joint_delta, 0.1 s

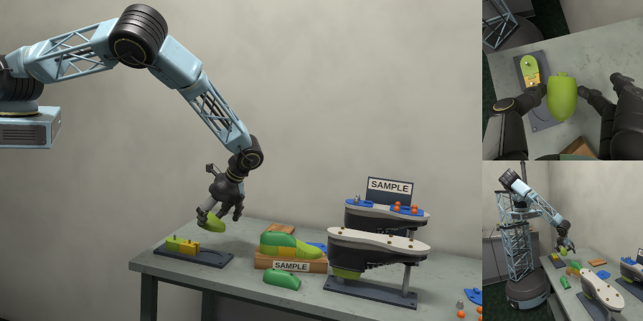R joints 50 71 46 94 -30 55 -31, 652 -102 114, -25 43 -87, 82 56 4, 54, tips 0 -41 175, 30 95 176, 0 37 177, -30 94 176. Torso joints 680. Camera 316 -1562 629, 27 94 -21, 96 -26 7

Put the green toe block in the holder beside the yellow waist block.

R497510498472458572401485t500514497i500500500m500479495r500500500
